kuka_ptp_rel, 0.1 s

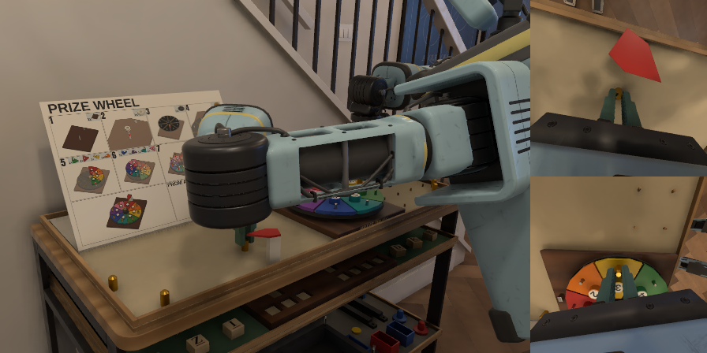R joints 126 18 -94 107 -85 86 -17, 432 -21 81, 0 -1 -100, -96 -27 0, 12. L joints 100 79 -75 126 85 -89 -133, 392 372 36, 0 0 -100, -1 100 0, 12. Torso joints 367. Base. Camera -234 851 408, 73 -61 -30, -64 -77 2

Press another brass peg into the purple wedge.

R: PTP_REL {A1 -0.10, A2 -0.08, A3 -0.12, A4 -0.07, A5 -0.12, A6 -0.06, A7 0.25}
R: GRIP(9.8)
L: GRIP(0.2)
